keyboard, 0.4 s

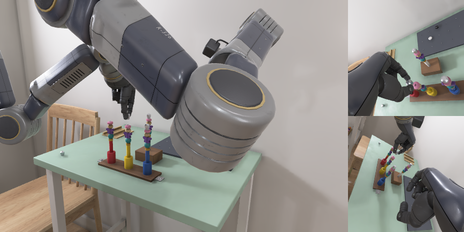R 61 150 626, -11 98 14, -63 -17 75, 14, tips 17 27 106, 17 67 108, 6 44 74, -10 40 66, -21 39 59. L -140 201 764, 0 100 3, -17 3 -99, 3, tips 15 -34 124, 16 -58 126, 7 -46 63, -10 -43 56, -22 -42 51. Base. Camera 391, 1 26 97, 100 -2 0

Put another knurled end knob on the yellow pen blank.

L> f7 x3
